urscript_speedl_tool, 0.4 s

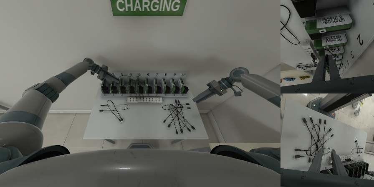R 397 582 330, -55 82 -15, -83 -56 0, 28. L -203 639 568, 71 70 0, 0 0 100, 11. Base. Head 0 56. Camera 803, 0 83 56, 100 0 0

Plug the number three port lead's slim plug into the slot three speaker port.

speedl(in_tool([-0.001, -0.001, 0.000, 0.00, 0.00, 0.00]), a=5) # right
rq_move(200) # right
speedl(in_tool([0.021, 0.001, 0.022, 0.00, 0.00, 0.00]), a=5) # left
rq_move(255) # left
set_base([0.000, 0.000, 0.000])
set_head([0.00, 0.00])
